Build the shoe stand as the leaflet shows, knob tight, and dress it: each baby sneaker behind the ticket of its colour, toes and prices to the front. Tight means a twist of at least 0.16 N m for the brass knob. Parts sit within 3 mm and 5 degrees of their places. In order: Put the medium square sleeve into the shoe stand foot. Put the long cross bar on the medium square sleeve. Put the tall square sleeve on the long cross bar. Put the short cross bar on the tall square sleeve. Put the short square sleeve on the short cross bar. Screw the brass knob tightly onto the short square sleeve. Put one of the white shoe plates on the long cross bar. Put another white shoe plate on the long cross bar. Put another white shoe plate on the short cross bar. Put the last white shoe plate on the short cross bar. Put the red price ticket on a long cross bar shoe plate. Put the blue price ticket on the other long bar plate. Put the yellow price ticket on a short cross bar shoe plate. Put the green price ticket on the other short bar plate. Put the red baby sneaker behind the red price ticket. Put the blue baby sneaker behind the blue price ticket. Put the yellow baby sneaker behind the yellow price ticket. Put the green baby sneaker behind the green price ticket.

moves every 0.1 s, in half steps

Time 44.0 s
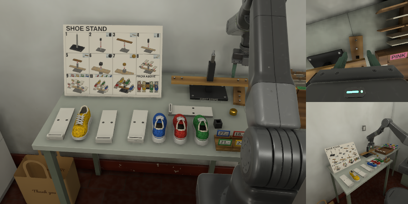C536 R602663508500600500597500477061e577551436

R499506499
hold
hold
hold
hold
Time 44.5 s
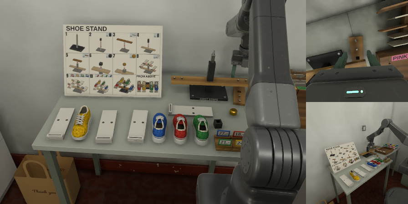C536 R601664508500600500597500477061e577551436

R499514499
R499530499
R499540499499500501500
R500540500
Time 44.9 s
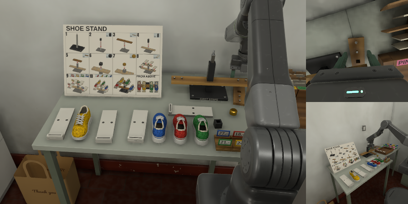C536 R601671508500600499597500477061e577555438

R501532499
R500520500
R499508499
hold
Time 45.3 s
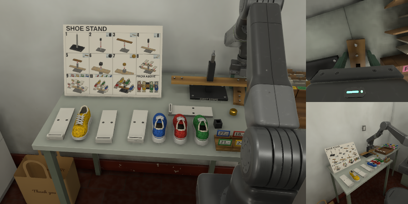C536 R601675508499600499597500477061e577558440

hold
R500498497501500501477
hold
hold
hold
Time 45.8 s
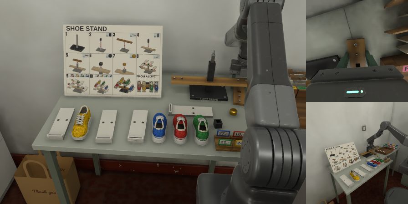C536 R601675508499600500597501477049e578558440

hold
hold
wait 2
R499486501
R495472506
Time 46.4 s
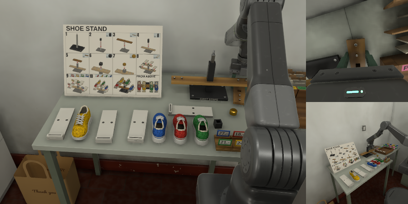C536 R601673508499600500597501477049e577557439

R485468513501490499500
R478474518499480499500
R474484519499472499500
R471494517500466500500
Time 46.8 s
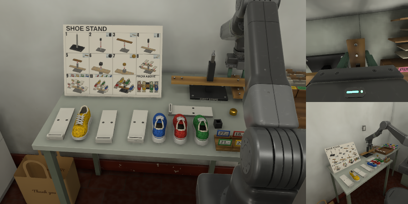C536 R596669512500600500600500494049e575557439

R469498515501464501500
R471498517500466500500
R471498517500466500500
R471498517500464500500
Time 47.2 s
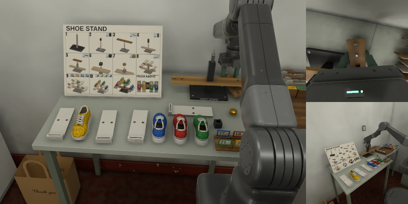C536 R590669516499600500598501521049e571559441

R472496515500464500500
R472498515500464500500
R472498515501464501500
R472498515500466500500
